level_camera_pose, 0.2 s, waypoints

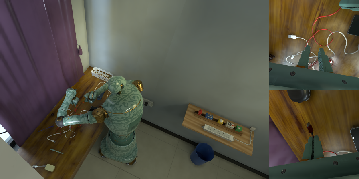R -306 1804 1163, -47 85 22, 71 52 -47, 2. L -403 1737 1063, 1 100 1, 94 0 -34, 22. Base. Camera 2120, 10 80 60, 99 -12 0
R423951541453585522571552453002 L399934516501600501594500466022 B500500500

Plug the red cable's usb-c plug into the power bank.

R423949541441577524566563459000
